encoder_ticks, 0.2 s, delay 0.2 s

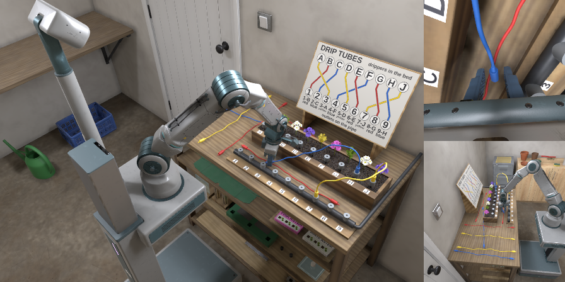R joints 45 44 27 110 -27 37 -117, 492 -182 23, -3 6 -100, -90 -44 0, 30. Torso joints 573. Base. Camera -359 -851 1149, 46 57 -68, 72 -69 -9
2564,2544,2359,3297,1737,2465,712,30,573,0,0,2048

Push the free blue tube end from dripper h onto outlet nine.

2564,2544,2360,3298,1737,2466,713,0,573,0,0,2048
